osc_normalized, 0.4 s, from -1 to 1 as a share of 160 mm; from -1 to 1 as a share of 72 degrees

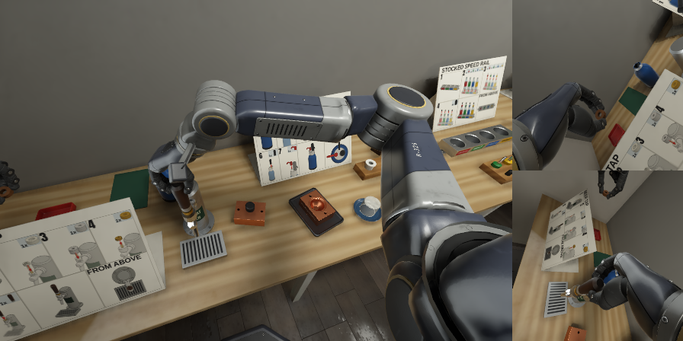R 449 53 320, 0 -1 -100, 48 88 -1, 25, tips 15 27 124, 24 67 125, 6 67 125, -10 43 56, -22 42 51. L 492 363 378, 32 12 -94, -89 39 -25, 14, tips 15 -31 124, 24 -60 125, 7 -60 125, -10 -43 56, -22 -42 51. Base. Head -17 49. Camera 107 -22 727, 63 -20 -75, -30 -95 0

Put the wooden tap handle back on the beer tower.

[0.004, 0.005, 0.000, 0.003, -0.004, -0.556, 0.80, 0.000, 0.000, 0.000, 0.000, 0.000, 0.000, 0.000, 0.000, 0.000, 0.000, 0.000, 0.000, 0.000, 0.000, 0.000, 0.001, 0.002, -0.001, 0.000, 0.000, 0.000, 1.00, 0.000, 0.000, 0.000, 0.000, 0.000, 0.000, 0.000, 0.000, 0.000, 0.000, 0.000, 0.000, 0.000, 0.000, 0.000, 0.000, 0.000, 0.000, 0.000, 0.000]
